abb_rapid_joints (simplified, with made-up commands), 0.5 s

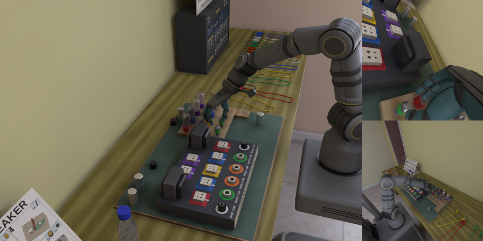R joints -32 11 -49 117 57 44 -88, 473 -8 87, 0 0 -100, 82 57 0, 29, tips 13 18 104, 18 60 105, 4 60 105. Torso joints 460. Base. Camera 194 988 781, 32 -77 -55, -94 -35 -5
MoveAbsJ [-32.3,11.3,-48.9,117.4,57.2,43.7,-88.2], v10, fine, tool0;
g_MoveTo 29.0;
Set_thumb [12.8,18.4,104.5];
Set_index [17.7,59.9,105.4];
Set_middle [3.5,60.3,105.3];
Set_torso [459.9];
Set_base [0.0,0.0,0.0];

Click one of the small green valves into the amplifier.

MoveAbsJ [-29.3,15.3,-46.1,119.4,65.0,42.2,-96.0], v50, fine, tool0;
g_MoveTo 18.9;
Set_thumb [12.8,23.5,104.5];
Set_index [17.7,54.9,105.4];
Set_middle [3.5,55.3,105.3];
Set_base [-0.1,0.0,0.0];
